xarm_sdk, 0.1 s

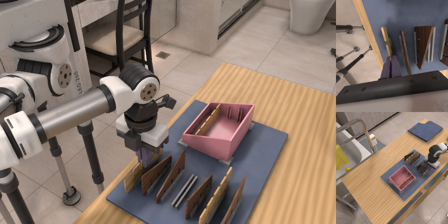R 534 21 58, 0 0 -100, 100 8 0, 3. Camera 886 -353 640, -46 61 -64, 80 60 0
arm.set_servo_cartesian([534.4, 21.0, 58.3, 179.9, 0.0, 94.8])
arm.set_gripper_position(22)

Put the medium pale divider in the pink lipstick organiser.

arm.set_servo_cartesian([537.0, 29.1, 87.3, 179.9, 0.0, 94.7])
arm.set_gripper_position(0)
